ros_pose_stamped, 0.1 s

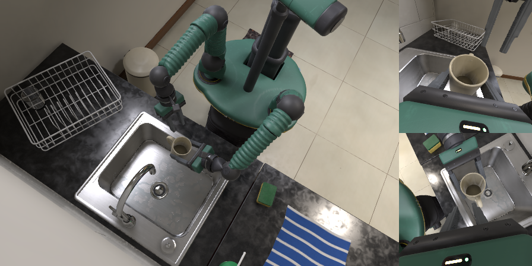R 449 -148 228, 9 33 -94, 96 -27 0, 37. L 504 -99 150, -5 -88 -48, -100 7 -2, 77. Base. Camera 887 125 1351, -37 -15 -92, -52 85 8
right_pose: {position: {x: 0.4490, y: -0.1476, z: 0.2282}, orientation: {x: -0.784, y: -0.596, z: -0.137, w: 0.106}}
right_gripper: {position: 0.0373}
left_pose: {position: {x: 0.5035, y: -0.0985, z: 0.1501}, orientation: {x: 0.583, y: -0.632, z: 0.356, w: 0.365}}
left_gripper: {position: 0.0771}
base: {forward: 0.0000, left: 0.0000, turn_left: 0.000}

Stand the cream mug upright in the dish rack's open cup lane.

right_pose: {position: {x: 0.4488, y: -0.1475, z: 0.2283}, orientation: {x: -0.784, y: -0.596, z: -0.137, w: 0.106}}
left_pose: {position: {x: 0.4793, y: -0.0813, z: 0.1624}, orientation: {x: 0.555, y: -0.681, z: 0.306, w: 0.368}}
left_gripper: {position: 0.0671}
base: {forward: -0.0001, left: -0.0001, turn_left: 0.000}
